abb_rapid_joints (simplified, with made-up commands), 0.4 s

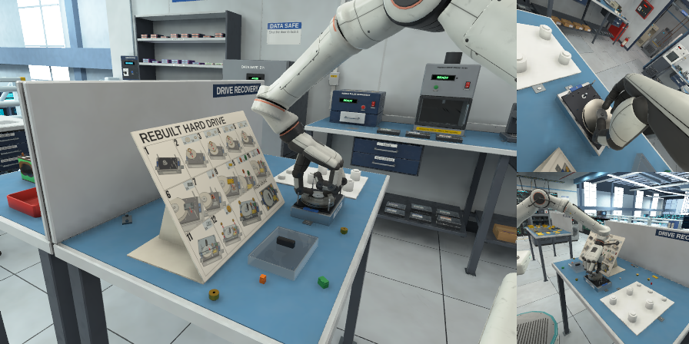R joints 13 50 73 -62 100 106, 614 -260 42, -3 -3 -100, -75 -66 4, 12, tips 24 43 155, 25 90 157, 9 62 105, -14 57 94, -30 55 85. Torso joints 590. Base. Camera 182 433 369, 66 -69 -31, -71 -70 4
MoveAbsJ [13.0,50.1,73.2,-62.0,99.7,106.1], v10, fine, tool0;
g_MoveTo 11.5;
Set_thumb [24.1,43.2,154.6];
Set_index [24.6,90.2,156.8];
Set_middle [9.0,61.8,105.1];
Set_ring [-13.8,57.0,94.0];
Set_little [-30.4,55.5,84.8];
Set_torso [590.3];
Set_base [0.0,0.0,0.0];

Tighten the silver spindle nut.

MoveAbsJ [13.0,50.1,73.1,-62.1,99.8,106.1], v10, fine, tool0;
g_MoveTo 0.0;
Set_thumb [24.3,46.2,153.5];
Set_index [25.1,83.2,155.1];
Set_middle [9.0,61.8,102.0];
Set_ring [-13.8,58.0,90.9];
Set_little [-30.3,55.5,81.7];
Set_base [0.0,0.1,0.0];
